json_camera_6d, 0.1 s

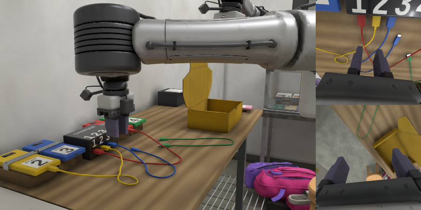R 215 -195 957, -18 98 8, -57 -17 80, 94. L -112 71 809, 0 98 21, 57 -17 80, 26. Base. Camera 330, -1 -98 -21
{"right": {"position": [0.215, -0.195, 0.957], "rotation": [-0.803, -0.097, -0.588, -0.568, -0.172, 0.804], "gripper": 0.094}, "left": {"position": [-0.112, 0.071, 0.809], "rotation": [-0.819, -0.116, 0.562, 0.574, -0.173, 0.800], "gripper": 0.026}, "base": [0.000, 0.000, 0.000]}

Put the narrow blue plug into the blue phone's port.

{"right": {"position": [0.214, -0.195, 0.957], "rotation": [-0.803, -0.097, -0.588, -0.568, -0.172, 0.805], "gripper": 0.094}, "left": {"position": [-0.084, 0.062, 0.848], "rotation": [-0.798, -0.120, 0.590, 0.602, -0.176, 0.779], "gripper": 0.026}, "base": [0.000, 0.000, 0.000]}
